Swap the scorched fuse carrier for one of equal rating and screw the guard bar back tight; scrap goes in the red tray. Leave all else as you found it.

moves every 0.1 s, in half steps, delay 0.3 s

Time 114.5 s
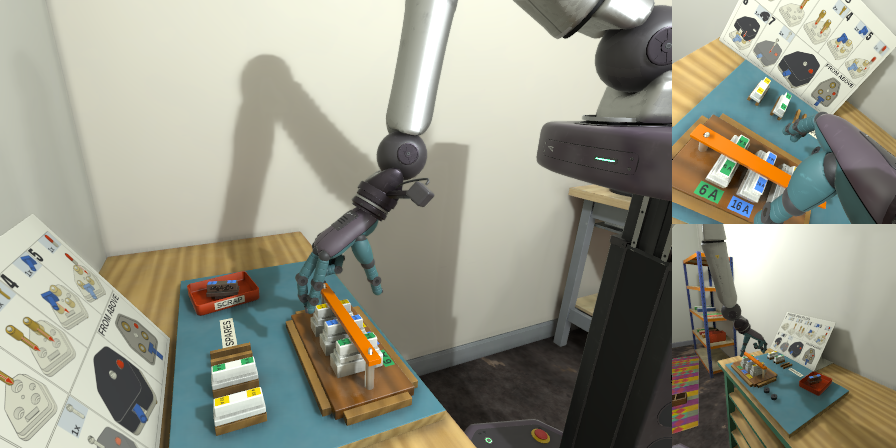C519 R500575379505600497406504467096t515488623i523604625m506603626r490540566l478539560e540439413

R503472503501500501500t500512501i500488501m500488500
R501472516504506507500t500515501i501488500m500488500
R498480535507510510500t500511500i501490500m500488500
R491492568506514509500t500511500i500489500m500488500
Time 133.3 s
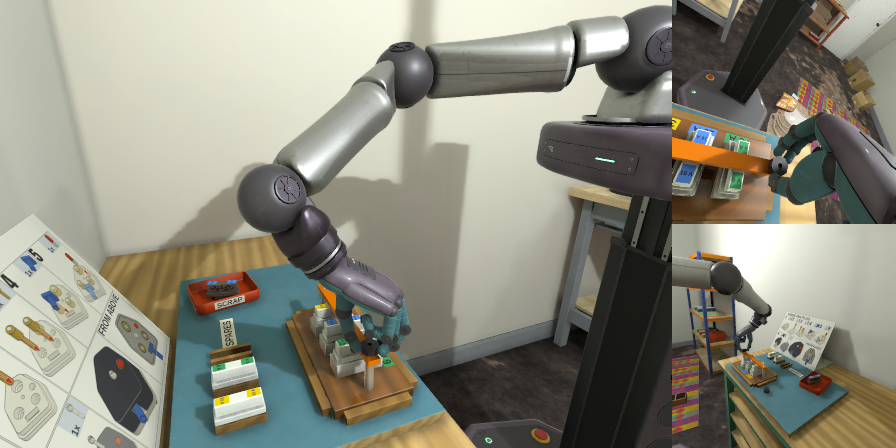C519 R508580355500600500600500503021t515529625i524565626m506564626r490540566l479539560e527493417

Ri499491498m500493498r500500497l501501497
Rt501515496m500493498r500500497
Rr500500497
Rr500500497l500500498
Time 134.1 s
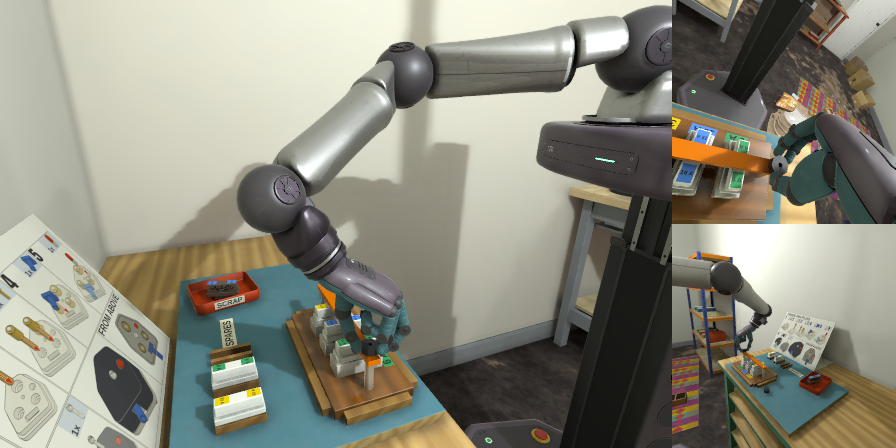C519 R508580355500600500600500503018t515531624i524564625m506563625r491540559l479540554e527493416

R501498501500572500500t502515495r499501499l500501499
R503498503500602500500e526504592
R503498503500618500500
R501498501500624500500t505515495m499492497r500502499l500501499e544500617
R501498501499620501500
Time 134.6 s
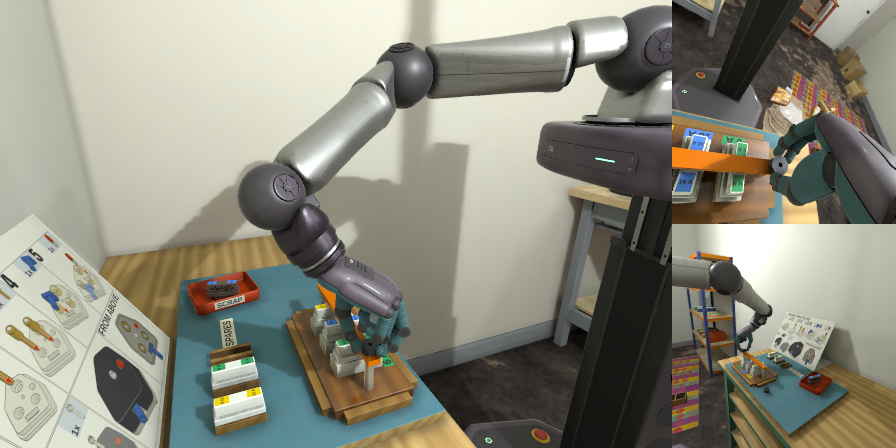C519 R508580355500600500598500482017t513532624i524564625m507563625r490541557l479540552e528493423

R501498501500474500500t508516496
hold
Rt510515495
R501498499
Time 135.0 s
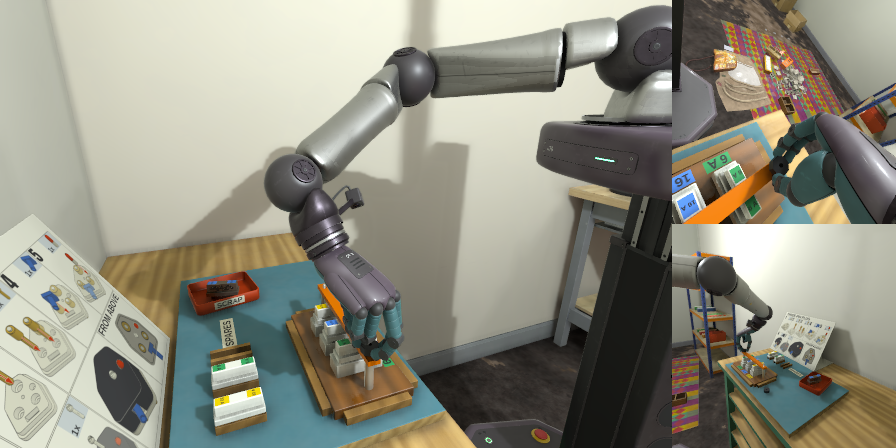C519 R508580356500600501573501432017t511531624i524563625m507564625r490543556l478542551e533493436

hold
R504498501500508500500t503515495i498491497m500494497
R503498503500542500500t502511497i498493498m500496498
R503498503500576500500
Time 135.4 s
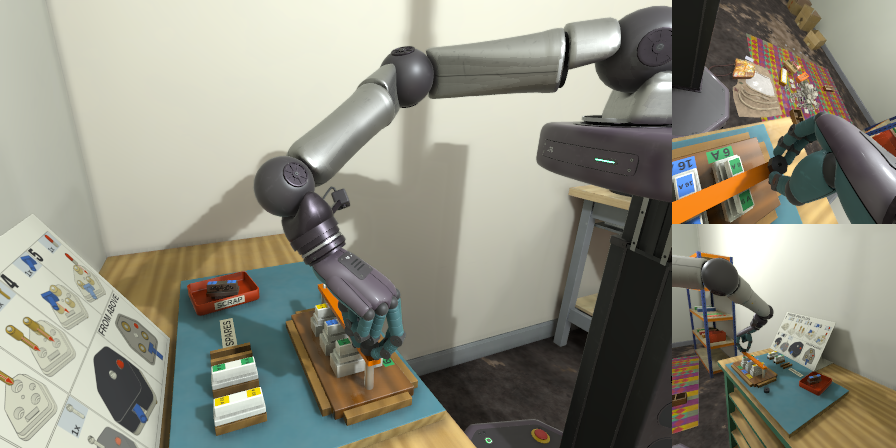C519 R508580355500600501588500453017t516531624i524565626m506562625r490543556l478542551e530493430

R503498503499600501500t503513496
R503498503499598501500t505515496i499492498m500494498e539480582
R501498501499570501500t508516495m499492497
Rt511516496
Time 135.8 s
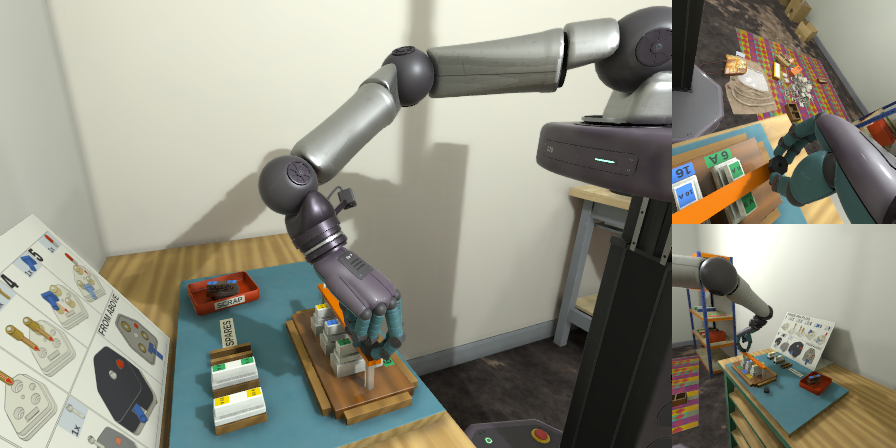C519 R508580355500600501576501435018t513531624i523564625m506563625r490543556l478542551e533492437

hold
Rt513516495
hold
hold
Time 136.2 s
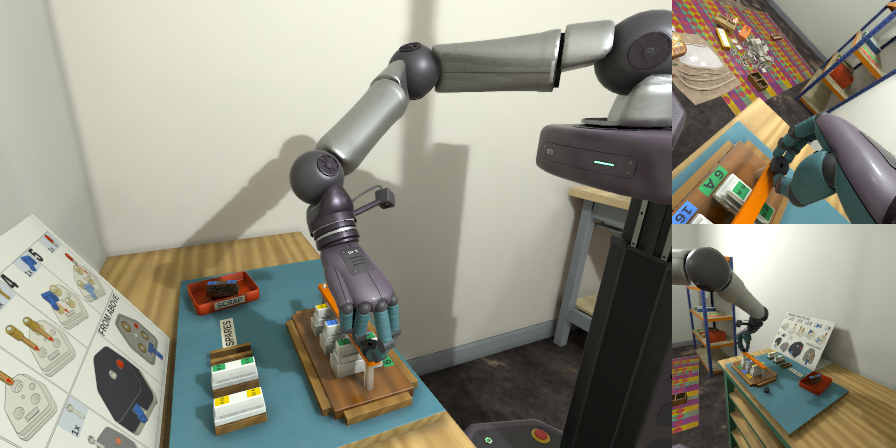C519 R509580356500600501548501412017t510531624i524562625m506564625r490543556l478542551e536490444

R500498500500496500500t508510498i499496499m500494498
R500498500500490500500t501502500i500499500m500499500
Rt499498500i500502500m500502500
R503496500t500496500i500504500m500504500
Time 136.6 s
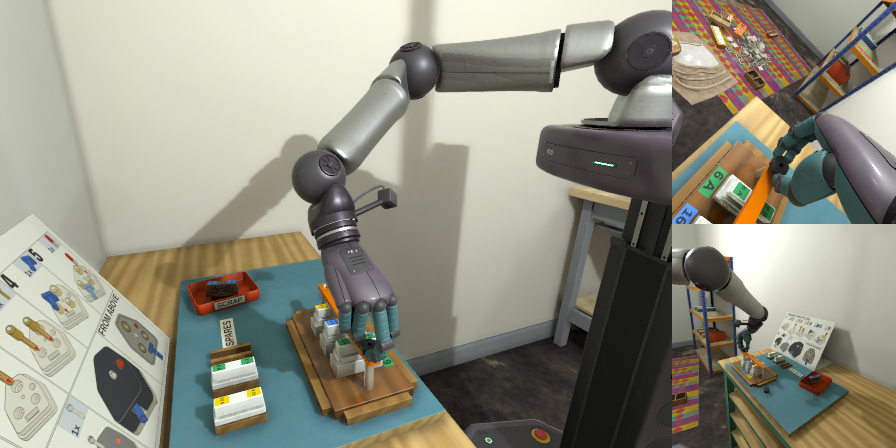C519 R509580356500600501548501412017t511531624i524563625m506564625r490543556l478542551e536490444

R501482501t501491500i500508500m500508500r500499501l500499501
R503466503500502500500t503492500i499508500m500506500r500499502
R500454508500516500500t504495500i499505500r500498506l500499504
R498454521497534500500r500499504l500499504
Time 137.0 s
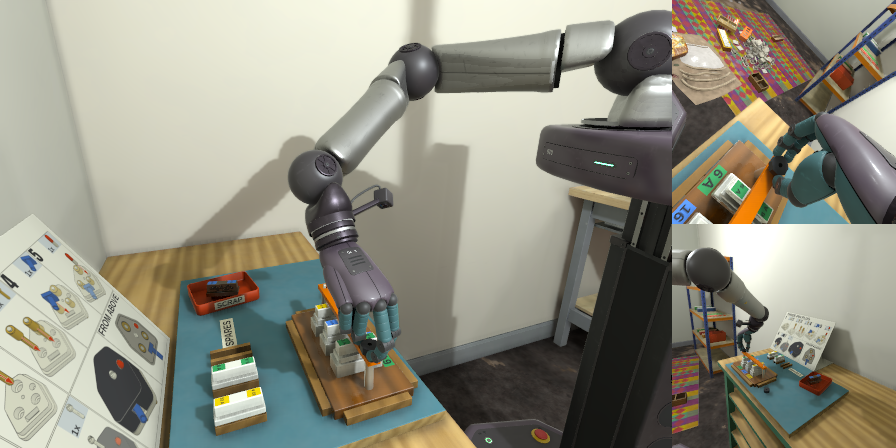C519 R508580356500600501551500414022t510529624i524565625m506566625r490543556l478542551e536490443

R489464555497550500500l501499506
R479478593497562500500r500498503e565468590
R472490623500572500500r500498503l501499504e579470599
R469498640500578500500r500499503l500500502e588468596
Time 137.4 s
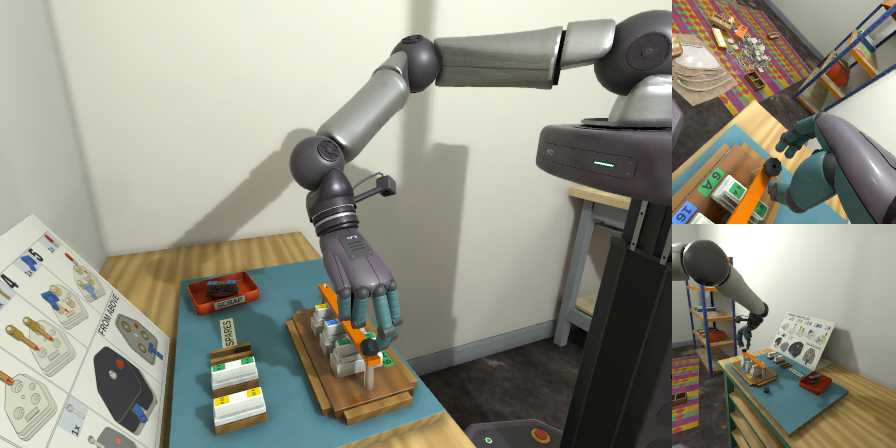C519 R508574356500600501546500411035t514522624i523572625m506572625r490541561l478540554e537486445

R467502644500582500500r500500502
R466502645500584500500
R466502645500586500500r500501501
R467506644500586500500r500501501
